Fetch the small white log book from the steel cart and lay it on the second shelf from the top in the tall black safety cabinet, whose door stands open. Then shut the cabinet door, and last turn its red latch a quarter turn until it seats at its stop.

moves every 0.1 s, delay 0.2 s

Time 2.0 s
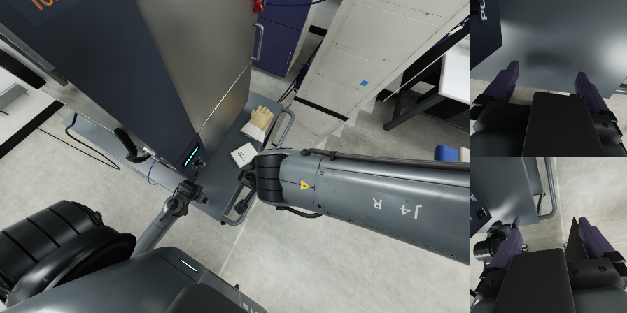C569 R519637272500600500587500451094e561512240 L454720276500600500587500451094e411640200 E529569

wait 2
R497500501500501501500
R493500501500502502500
R489500502501504504500e509507503
R485499503501505506500e514511505
R481498504500507507500e516513506
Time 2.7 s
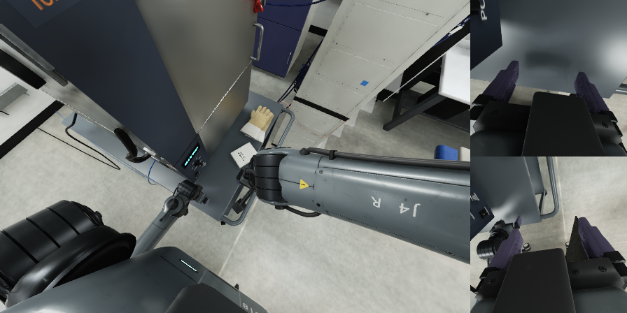C569 R517637273498600500586502449094e561512240 L454720276500600500587500451094e411640200 E529569

R478497505500509509500e517516506
R476495506501510510500e520518505
R475492508500512511500e523522506
R474490510499515513500e525526506
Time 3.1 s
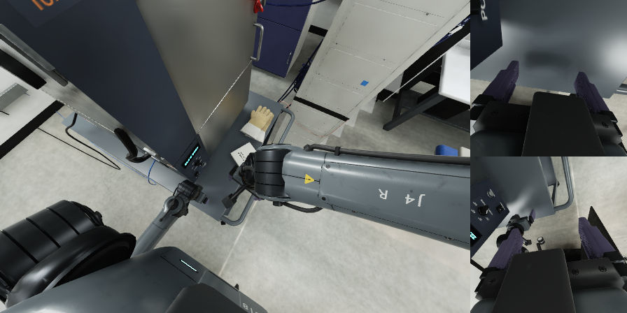C569 R508636275485599502578513439094e568518242 L454720276500600500587500451094e411640200 E529569

R475488513499517514500e527529504
R477486515498519515500e528533503
R482484518497522516500e529536501
R487482521496524516500e530540499
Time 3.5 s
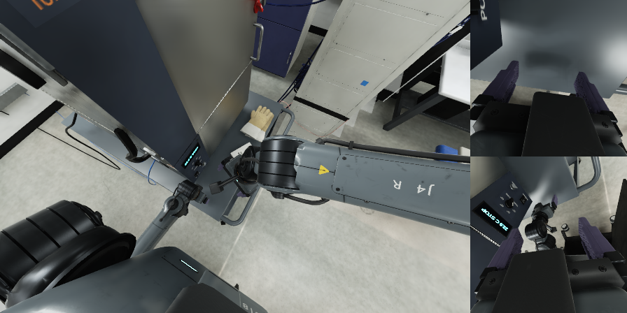C569 R497631280467594507558526422094e579529245 L454720276500600500587500451094e411640200 E529569

R494482524494525517500e528543496
R501483527493527517500e529545492
R510485528492529517500e528547488
R520488529490531517500e527549484
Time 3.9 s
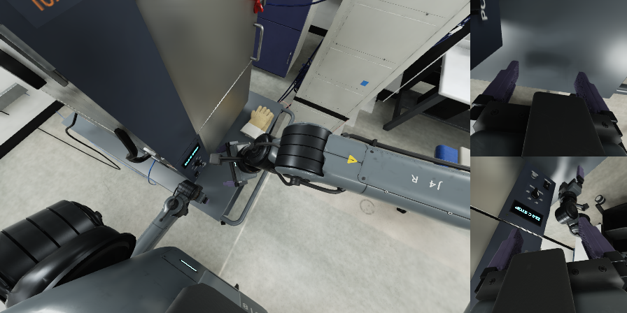C569 R493623289448584516517528406094e592547244 L454721276500600500587500451094e411640200 E529569

R530493530488533517500e526548481
R539499529487534517500e523547475
R548506526486534516500e520547472
R556513522485534515500e517545469
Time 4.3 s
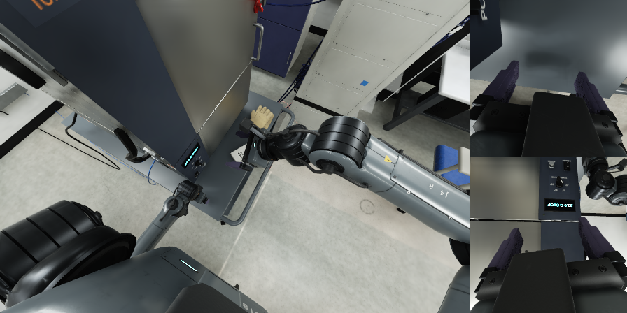C569 R503618303439573531464509407094e603567238 L454720276500600500587500451094e411640200 E529569

R563520516484535514500e515542465
R569526509483535513500e513538462
R571532501483535512500e510534460
R573537494482535510500e508530459
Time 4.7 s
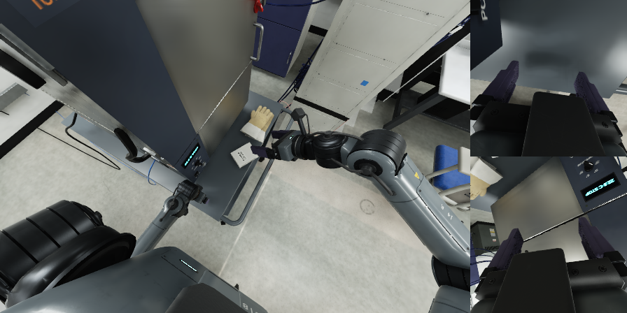C569 R530625311444569546423477441094e612587223 L454720276500600500587500451094e411640200 E529569

R574539486483533509500e506525459
R573540478484532508500e505521458
R570540471484531507500e503517460
R567538466484530505500e502512461
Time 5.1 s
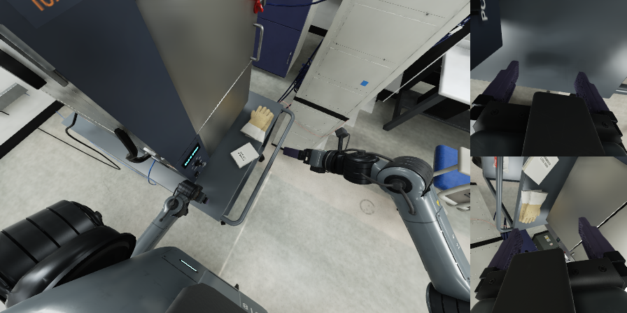C569 R563642307459574552411454495094e615601205 L454721276500600500587500451094e411640200 E529569

R563535461485528504500e502507463
R558532458486526503500e501505465
R553529457487524501500e500503469
R547525458488522500500e500500472
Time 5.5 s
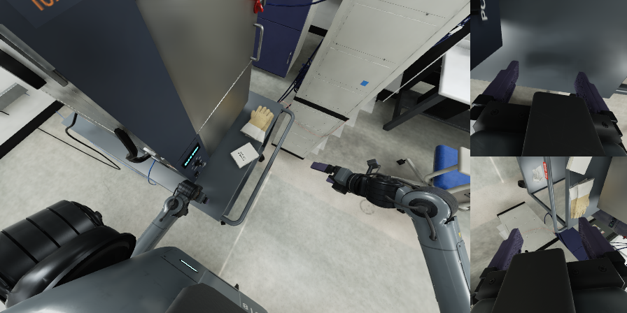C569 R592658291475584548425452545094e617607187 L454720276500600500587500451094e411640200 E529569

R542520460490519500500e500498475
R536516463491517500500e499498478
R531513466492515500500e499497482
R526510470493512499500e500496485
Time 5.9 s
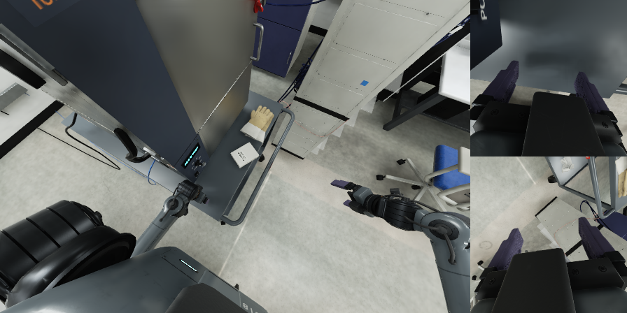C569 R613668272489591539445461574094e617607174 L454720276500600500587500451094e411640200 E529569

R521507475494510499500e500497488
R515505481496508499500e500497491
R510503488497505499500e500498494
R505502494
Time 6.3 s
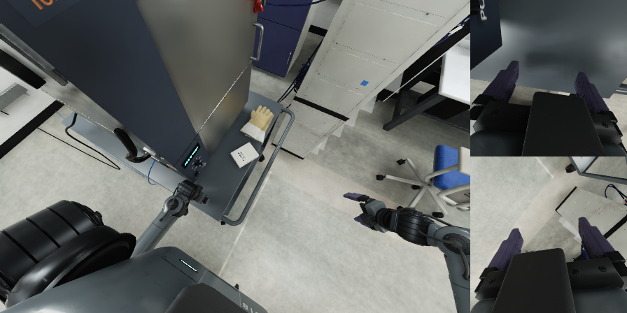C569 R623672260496595532459469586094e617605167 L454720276500600500587500451094e411640200 E529569

hold
R500500500
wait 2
B499501500
B493505502
B484512505
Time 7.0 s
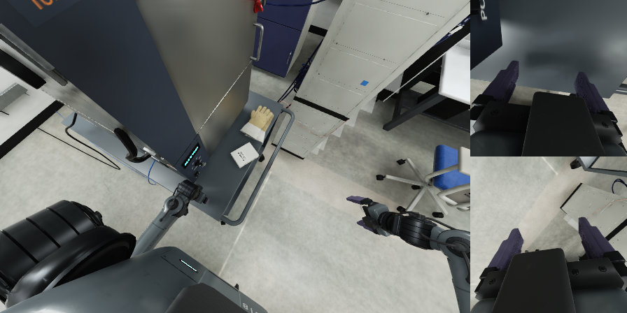C569 R625673258497595530462471588094e617605165 L454720276500600500587500451094e411640200 E529569

B473520509
B464527512
B457532514
B453535515
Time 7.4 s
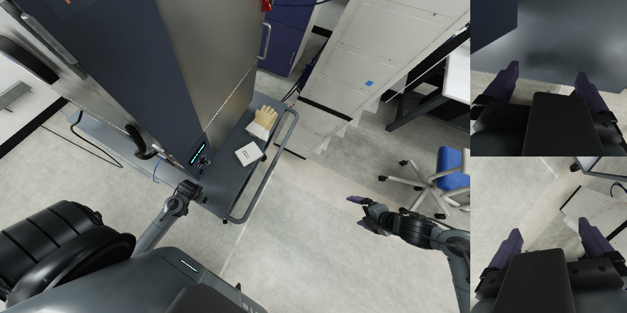C569 R626673258497595530462471588094e617605165 L454720276500600500587500451094e411640200 E529569

B451536516
B453535515
B457532514
B463528512
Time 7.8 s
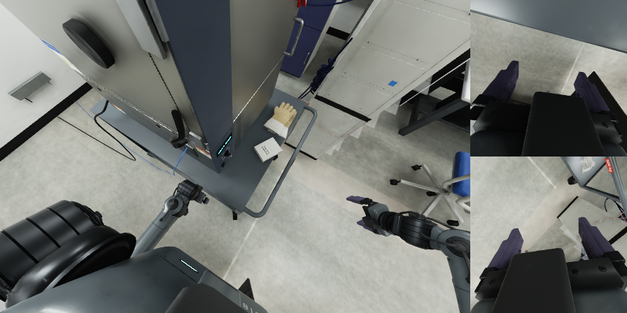C569 R625673258497595530462471588094e617605165 L453720276500600500587500451094e411640200 E529569

B472521509
B482513506
B493506502
B499506500
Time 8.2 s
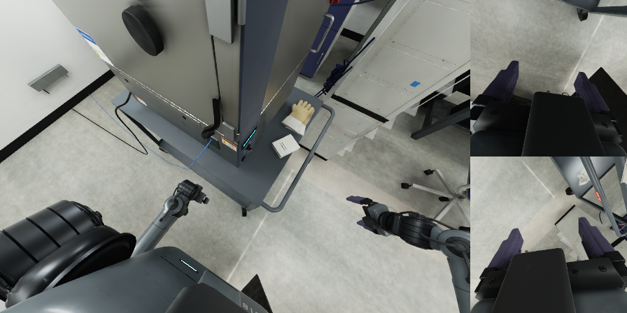C569 R625673257497595530462471588094e617605165 L453720276500600500587500451094e412640200 E530569

B500514500
B499526500
B498538500
B497547501
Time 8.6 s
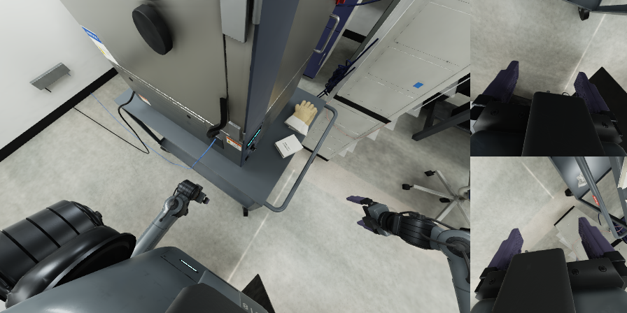C569 R626672258498595530462471588094e616605165 L454720276500600500587500451094e411640200 E529569

B496554501
B496560501
B496563501
B496564501
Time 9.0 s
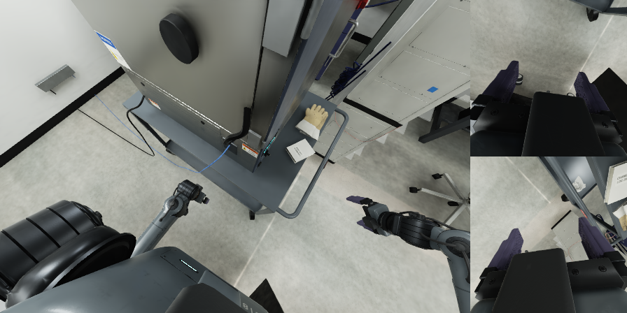C569 R625673258497595530462471588094e617605165 L454720276500600500587500451094e411640200 E529569

B496562500
B497558500
B497553501
B497546501
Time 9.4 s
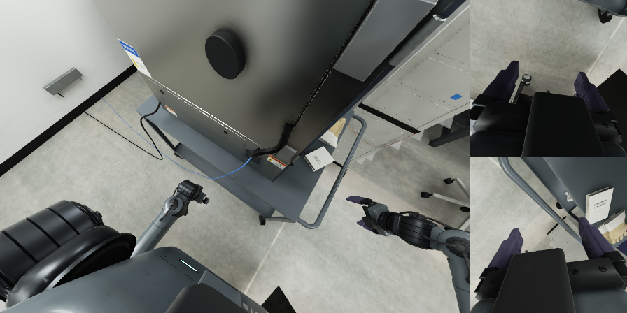C569 R625673258497595530462471588094e617605165 L453720276500600500587500451094e411640200 E529569

B498537500
B498527500
B499516500
hold
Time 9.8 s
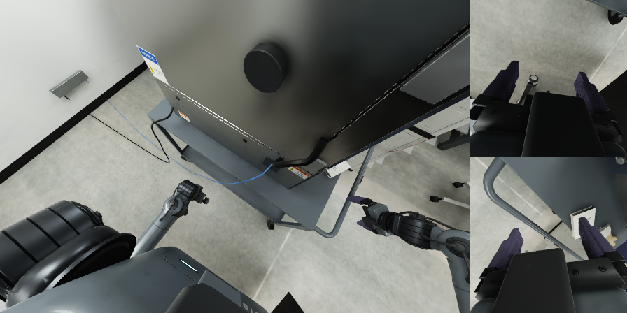C569 R625673258497595530462471588094e617605165 L453720276500600500587500451094e412640200 E530569

R502499499
hold
hold
hold
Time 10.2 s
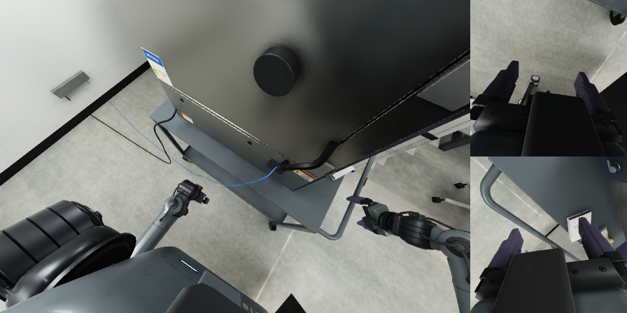C569 R625673258498595530462471588094e617605165 L454720276500600500587500451094e411640199 E529569

hold
hold
R500502500 L500502500
R500508500e500508500 L500508500e500508500
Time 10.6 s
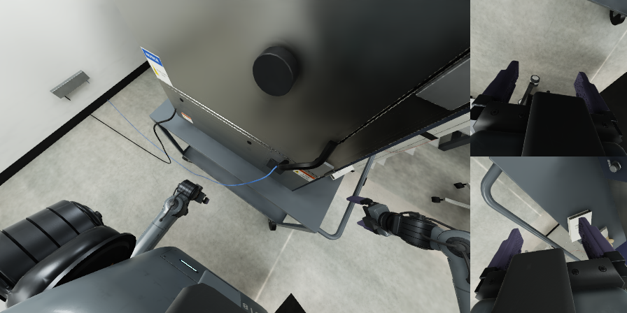C569 R625673257497595530462471588094e617605165 L454720276500600500587500451094e411640200 E529569

R500515500e500516500 L500515500e500516500
R499520500e500520500 L499520500e500520500
R500524500e499521500 L500524500e500520501
R500524500e499521500 L500524500e501520501
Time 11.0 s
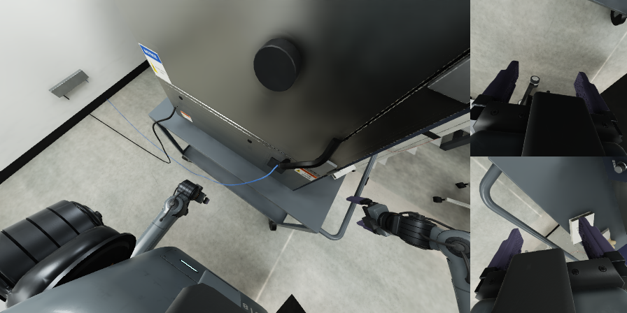C569 R625673257497595530462471588094e617604165 L454721276500600500587500451094e411639200 E529569

R500521500e500520500 L500521500e500520500
R501519500e500519500 L500519500e500520500
R500519500e500519500 L500519500e500520500
R500519500e500520500 L500519500e500520500
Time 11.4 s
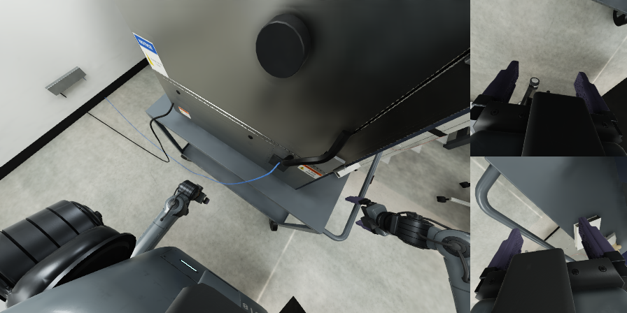C569 R625675258497595530462471588094e616604165 L454722276500600500587500451094e412640200 E529569

R500520500e500520500 L500520500e500520500
R500520500e500520500 L500519500e500520500
R500520500e500520500 L500520500e500520500
R500519500e500519500 L500519500e500520500
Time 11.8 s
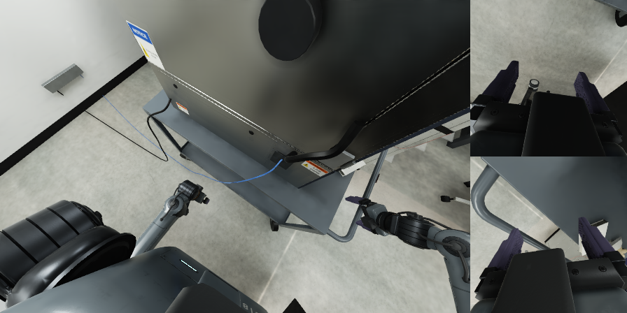C569 R625675258497595530462471588094e616604165 L453722276500600500587500451094e411640200 E529569

R500518500e500519500 L500518500e500520499
R500514500e501518500 L500514500e499519498
R500508499e501512500 L500508499e499513499
L500503500
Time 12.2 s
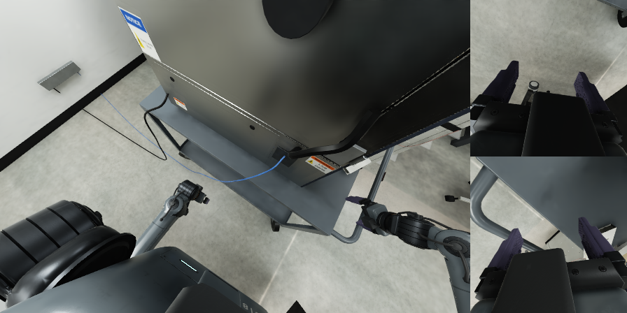C569 R625674258497595530462471588094e617604165 L453721276500600500587500451094e412639200 E529569

hold
R500501501
hold
hold
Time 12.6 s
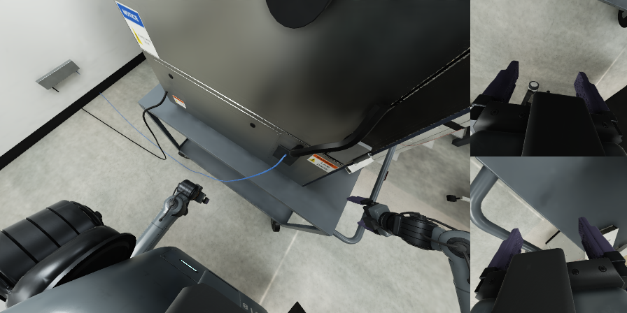C569 R625673257498595530462471588094e617604165 L454720276500600500587500451094e411640200 E529569

E495499
E478496
E452491
E421486
E393480
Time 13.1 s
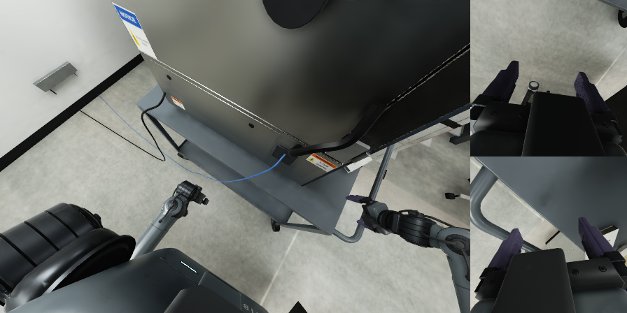C568 R624673264496595530457471586094e620605171 L452720273500600500590500456094e413640195 E527568

E368476
E351473
E342471
E342471
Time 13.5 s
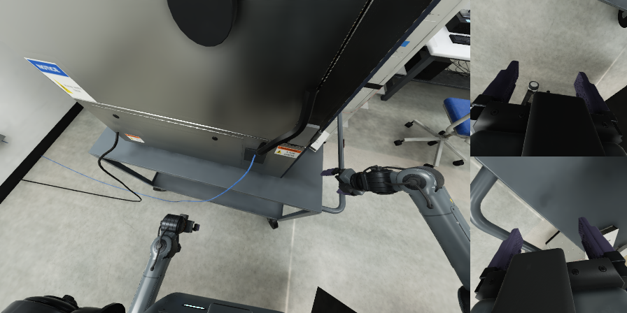C564 R604674308485595526427471562094e636606220 L441721250500600500600500494094e436642163 E504564

E349472
E364475
E387479
E416485
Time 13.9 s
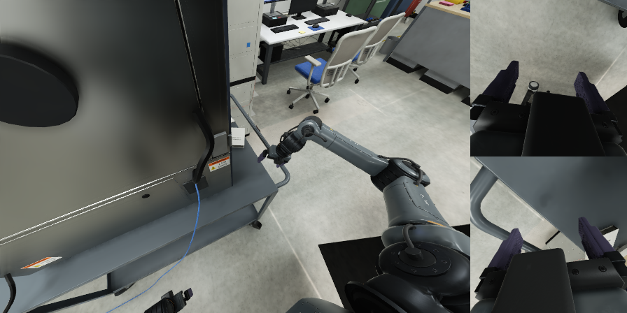C557 R534676354472595510404471502094e614608308 L446724205500600500581500559094e497644135 E464557

E449491
hold
hold
hold
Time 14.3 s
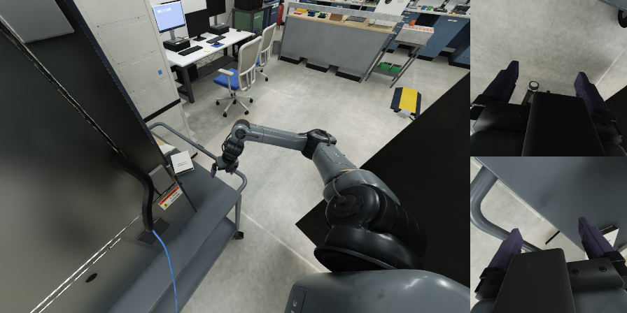C553 R481677355470595498412471462094e574609346 L462725184500600500550500587094e538645141 E440552

hold
hold
hold
R493501503499503503460
R485503506499507507460
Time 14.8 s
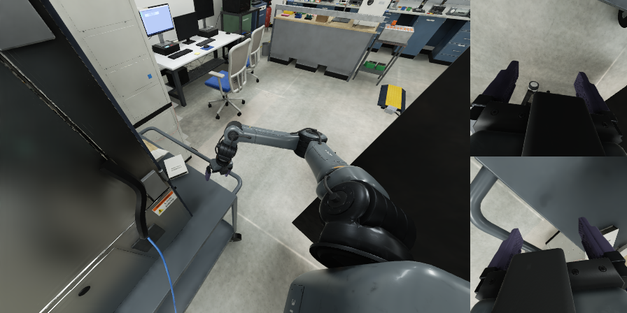C552 R477677355470595497413471459094e570609348 L463725182500600500547500588094e541645142 E438552

R479505508498510510460
R476506510497512511500
R473505511498513512460
R472505512498513513460
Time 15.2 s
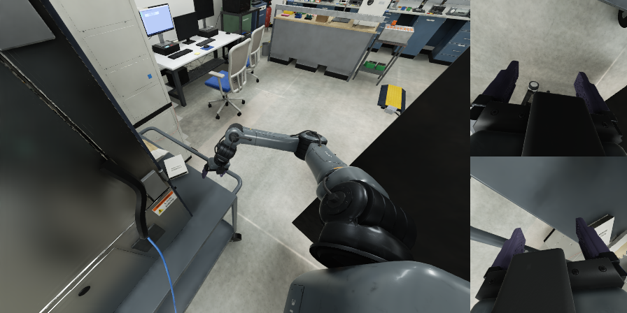C552 R470679358459591498413461471079e571611347 L463725182500600500547500588094e541645142 E438552

R472503512498514512460
R471501513498515510460
R470498514498515509472
R470496514498515507500
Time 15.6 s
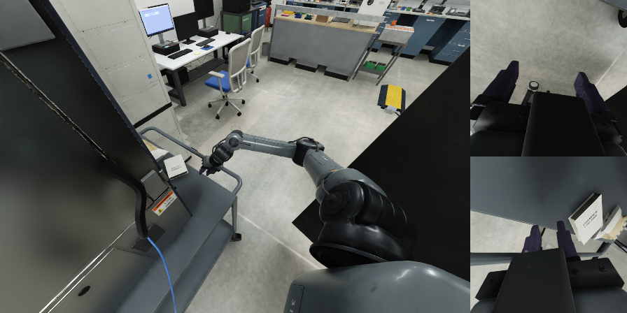C552 R458681363444583505417445490021e570617344 L463725182500600500547500588094e540645142 E438552

R471494514498516505500
R470493514498516504500
R470492514498515503500
R470492514497515502500
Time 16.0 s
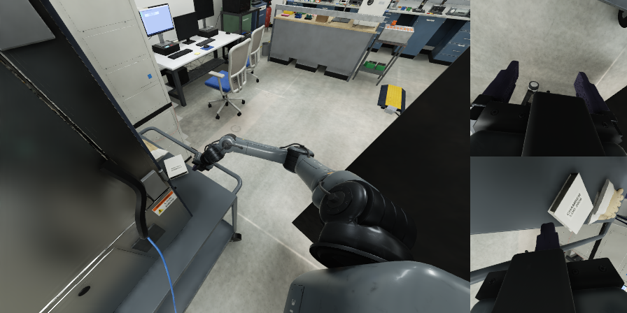C552 R444679369439578516423437512000e562623341 L463725182500600500547500588094e541645142 E438552

R471496514498513501500
R472501513499510501500
R474506513499507501500
R475510513499504500500
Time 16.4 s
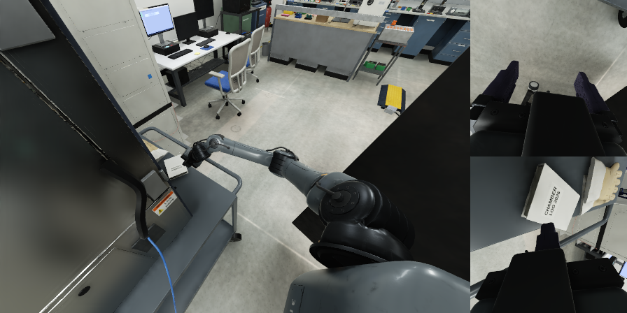C552 R431677375441577526429436529000e548626339 L463725182500600500547500588094e541645142 E438552

R475513512500502500500
R477514511
R482513508
R488509506
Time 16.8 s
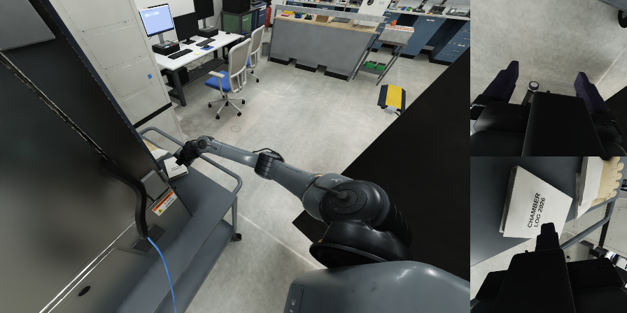C552 R420682381442577528431436534000e534625336 L463725182500600500547500588094e541645142 E438552

R494505503
hold
hold
hold
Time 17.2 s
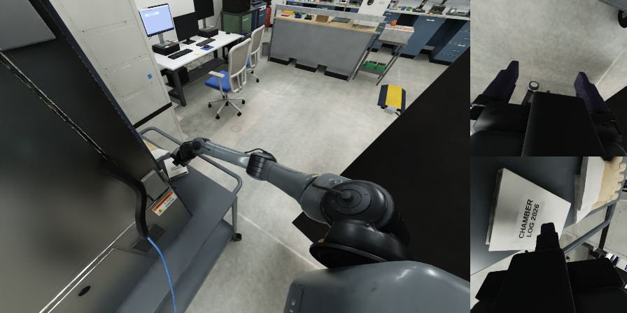C552 R415685383442577528431436534000e526623334 L463725182500600500547500588094e541645142 E438552

R499501500
R498502500
R496503499
R496504499
R497504499
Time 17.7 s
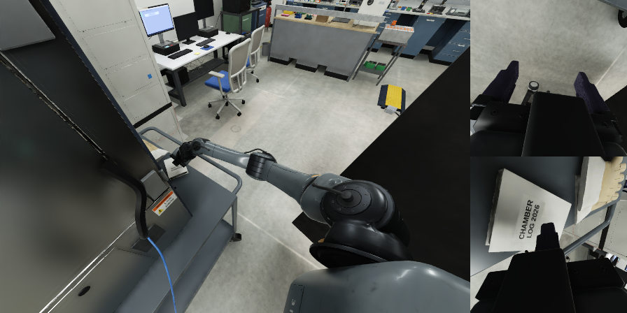C552 R415685383442577528431436534000e525623333 L463725182500600500547500588094e541645142 E438552

R498504500
R498505500
R499505500
R500506500
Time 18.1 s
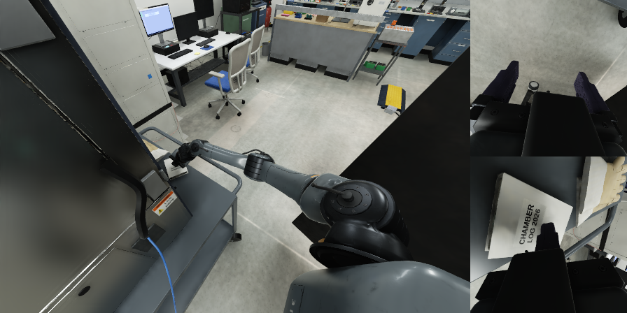C552 R414687383442577528431436534000e523623332 L463725182500600500547500588094e541645142 E438552

R500506500
R500500500
hold
hold
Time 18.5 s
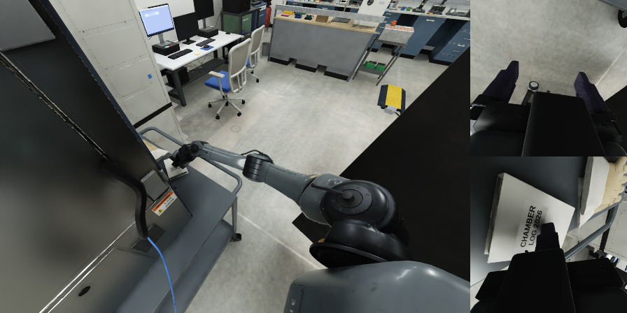C552 R413689383442576528432435534000e522623332 L463725183500600500547500588094e541645142 E438552

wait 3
R501502500
R503503498
R513504490
R525504481
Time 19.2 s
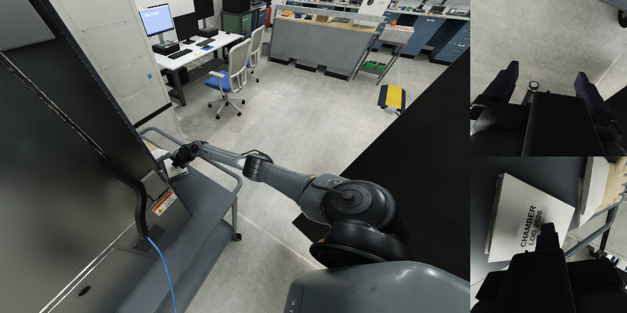C552 R413689383442576528431436534000e522623332 L463725182500600500547500588094e541645142 E438552

R537504472
R543504467
R546504465
R546504464
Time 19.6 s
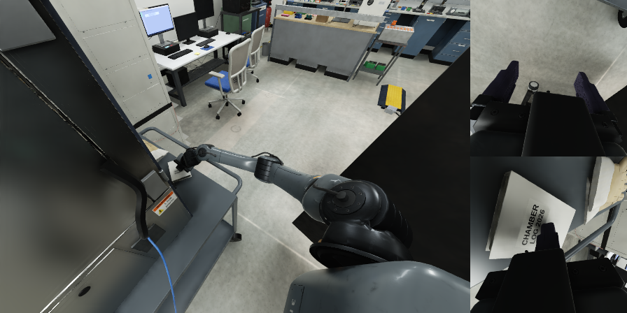C552 R422689376442576529432435534000e537629333 L463725183500600500547500588094e541645142 E438552

R546504465
R545504465
R545504465
R545504464
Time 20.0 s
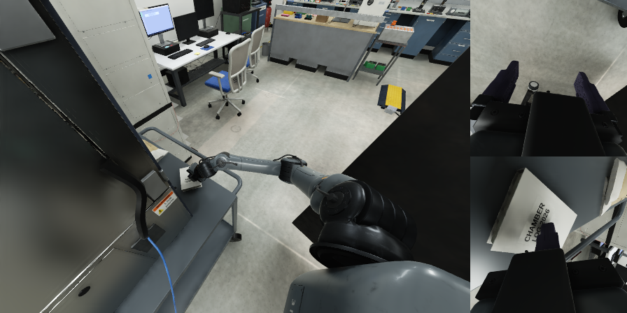C552 R442689361442576529432435534000e560631334 L463725183500600500547500588094e541645142 E438552

R546504464
R545504465
R538504471
R529504477
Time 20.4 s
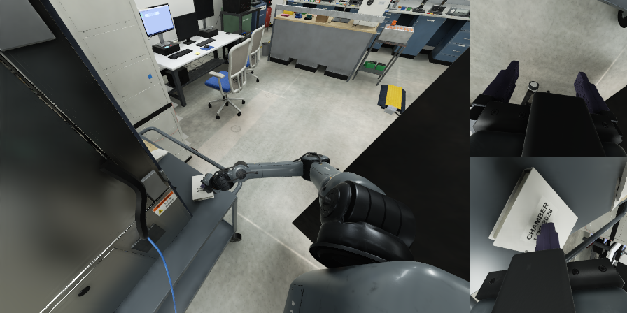C552 R461689346442576529432435534000e580626335 L463725183500600500547500588094e541645142 E438552

R516504486
hold
R502503498
hold
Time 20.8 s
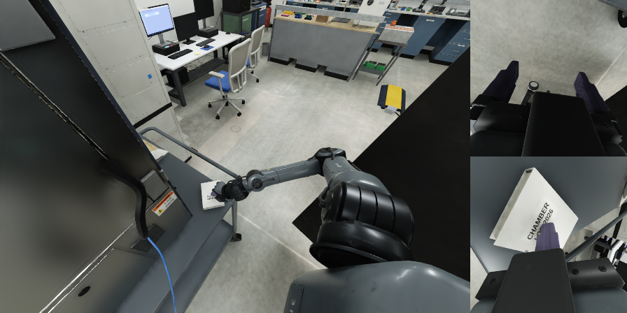C552 R473689337442576529432435534000e590620336 L463725183500600500547500588094e541645142 E438552

R503503497
R508503492
R515503486
R518503484
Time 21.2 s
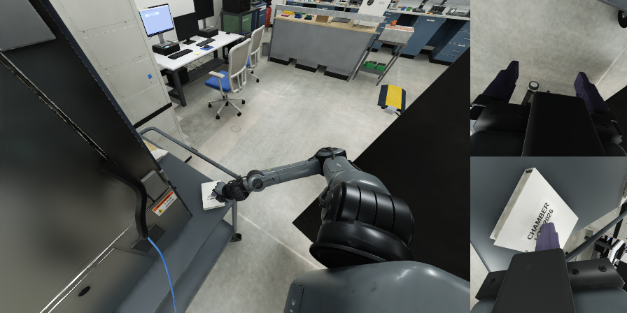C552 R474689336442576529432435534000e590620336 L463725183500600500547500588094e541645142 E438552

R518503483
R517503484
R517503484
R518503483
